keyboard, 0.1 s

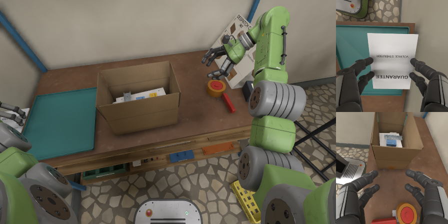R 180 443 533, -66 75 -2, -19 -14 97, 60, tips 19 -38 147, 18 38 146, -18 38 146, -18 -38 146. L -661 551 333, -1 100 1, -98 -1 -20, 82, tips 19 48 147, 18 -50 147, -18 -50 147, -18 50 147. Base. Head 0 55. Camera 734, 0 82 57, 100 0 0

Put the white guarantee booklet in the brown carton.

L> d7 r17 w15 x15
